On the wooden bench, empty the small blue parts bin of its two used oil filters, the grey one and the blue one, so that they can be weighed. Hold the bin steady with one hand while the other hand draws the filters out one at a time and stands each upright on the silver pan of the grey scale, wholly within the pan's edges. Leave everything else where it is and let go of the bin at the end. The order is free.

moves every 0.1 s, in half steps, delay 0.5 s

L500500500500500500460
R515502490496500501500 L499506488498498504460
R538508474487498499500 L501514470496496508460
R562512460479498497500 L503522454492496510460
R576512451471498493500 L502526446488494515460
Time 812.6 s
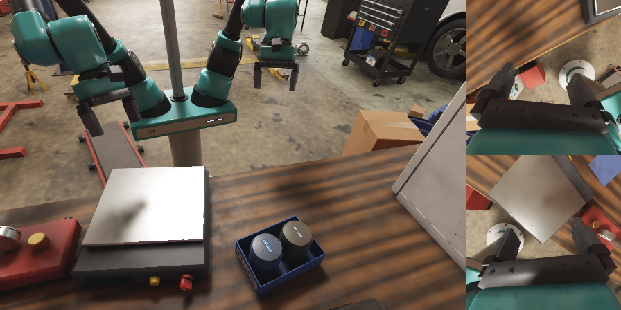C541 R434587370531587462449481416094 L533584419496590457408514537094

R578512452473496489500 L504524445485492517460
R565510461478496486500 L504520452484490516460
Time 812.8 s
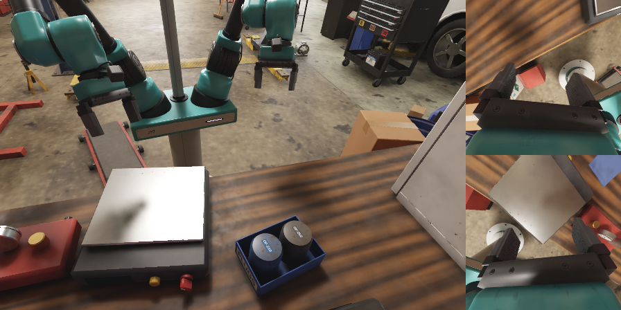C541 R434587370531587461449480416094 L533584419496590457408513537085

R557508466480496485500 L504518456485490513500
R559508465480492482500 L503520454483490511500
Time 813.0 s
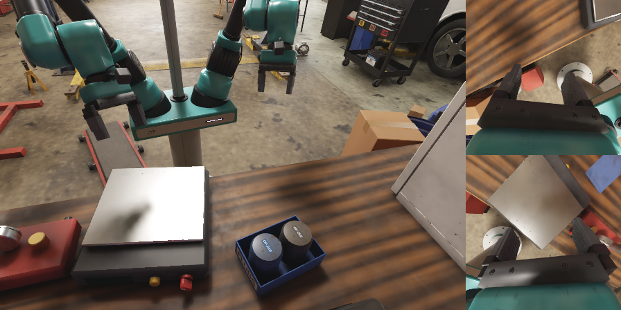C541 R439589367531584457450476417094 L533586415494589455407511535067

R573510458481484472500 L504524445478486515500
R584512456482478466500 L504528437475484517500
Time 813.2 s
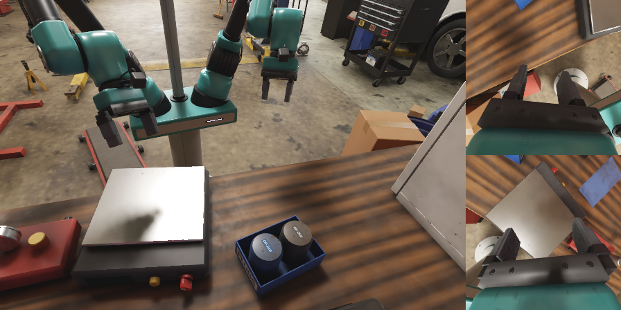C541 R448590361535578448450468420094 L533590408489586450406507532049

R566510465489480473500 L504522449479486512500
R542504476496484483500 L503512469485490506500
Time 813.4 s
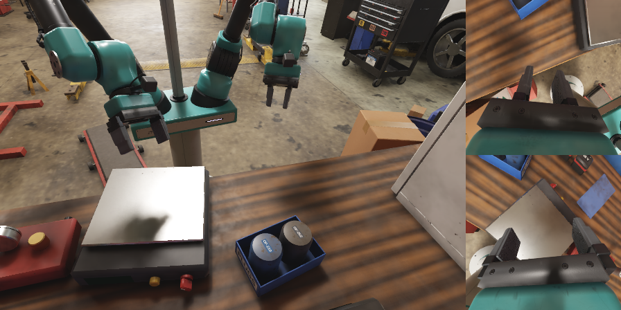C541 R455591357539572443449465421094 L534592403487582445404503528031

R529500483499486488500 L503508479489492502500
R528504484502488489500 L504510478491492504500
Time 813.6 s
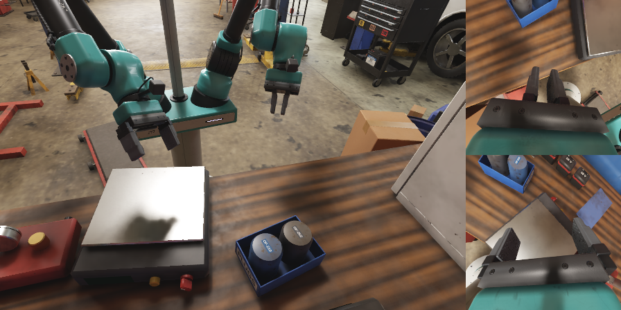C541 R462592353547564439449463422094 L534594398486578439403501524014

R527504487503488491500 L503508479491492504500
R527504487500488490500 L501510480492492503500
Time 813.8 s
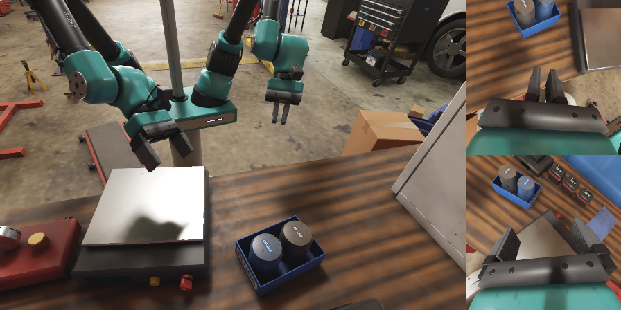C541 R471594349559554440451465420094 L534597391486571431402497518014

R533506485500486490500 L503512476489490502500
R546510479506478491500 L505516465487486502500
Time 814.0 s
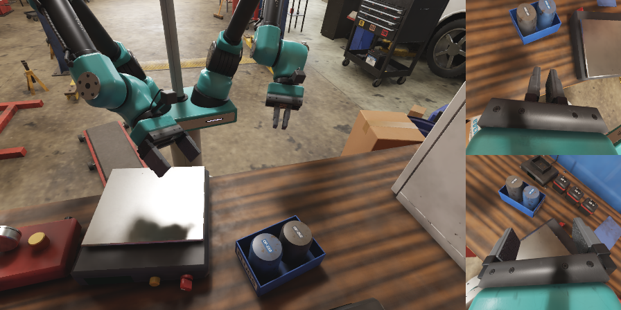C541 R475594346566550443454466418094 L535598388487567427401496515014

R556512476510470491500 L508520458484482501500
R559514472514468493500 L507522454482480502500
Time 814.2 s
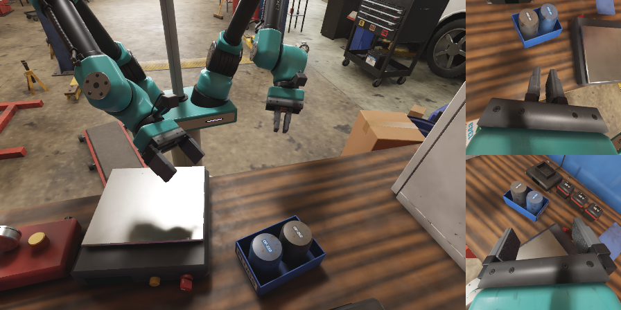C541 R478594345570548447457469415094 L535599386488564425401495512014

R563516472517468500500 L509524453483478500500
R568522469518466509500 L511528449482476498500
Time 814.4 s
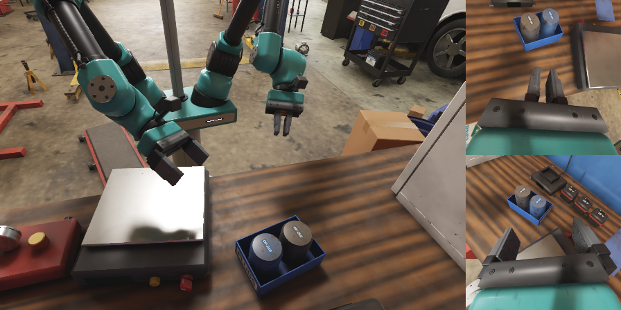C541 R481595343574545451460471413094 L535600383490562422401495508014

R570528465520468518500 L514532445482472495500
R575532461520474530500 L516534441483470492500
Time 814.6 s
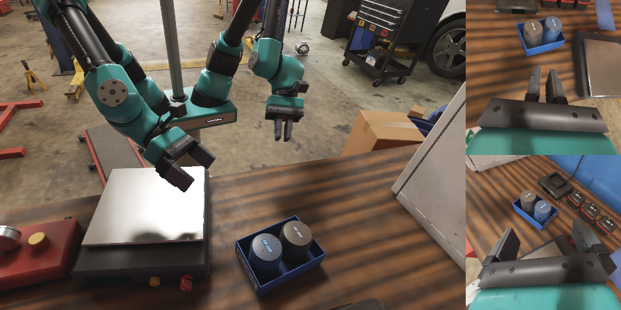C541 R487596341580544460468475409094 L536602379494557418400494503014

R577538457516484538500 L517536443484470491500
R579544456511494541500 L517538450487474492500
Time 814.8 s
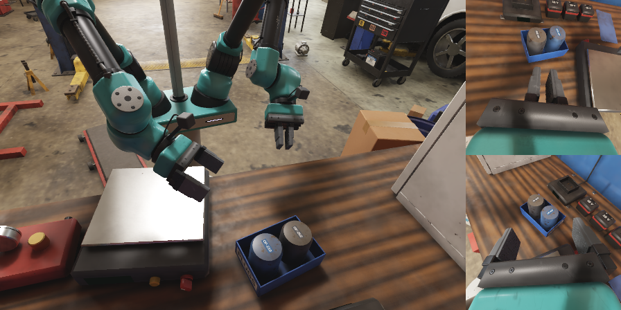C541 R493598338586544473479481404094 L537605374501552414400494495014

R570544460507502539500 L515534458490478492500
R560544464501506533500 L515532461491480494500
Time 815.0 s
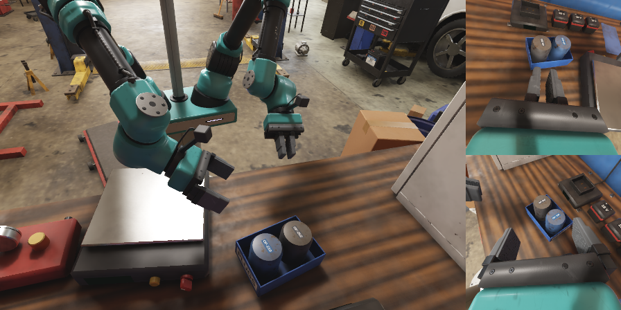C541 R501600334586550488493488401094 L539608369510546412401494486014

R548542470497508524500 L512528468495484496500
R537546480497508514500 L513528472496490498500
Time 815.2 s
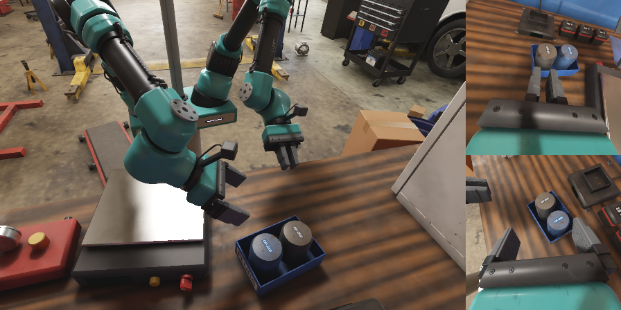C541 R509604330579561500504495400094 L541612362521540411403496475014

R524540489500504507500 L510520479
R510520493499502503500 L504512488
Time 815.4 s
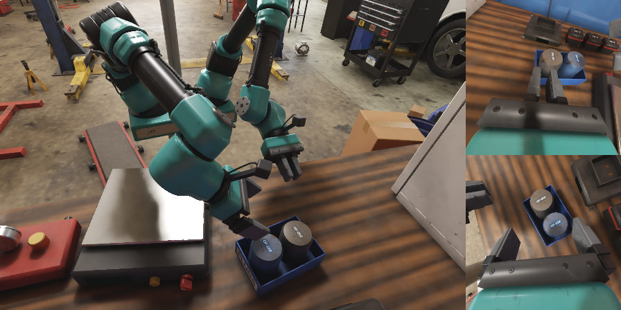C541 R517609325569572504506500400094 L542616357531535412406498466014

hold
hold
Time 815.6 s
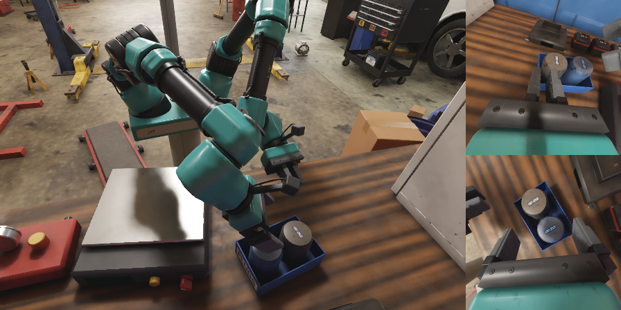C541 R523613321560580502503500400094 L544619353538532413408499460014

hold
hold
